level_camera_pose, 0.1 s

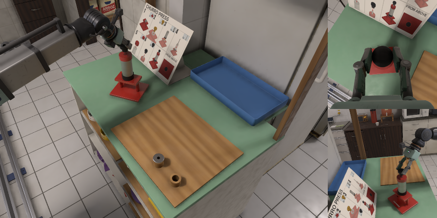R -174 565 967, 26 75 61, 92 0 -40, 40. Base. Camera 833, 0 71 71, 100 0 0
R457641492526575561592500460040 B500500500

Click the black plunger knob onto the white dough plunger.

R457642492526575560592500460027
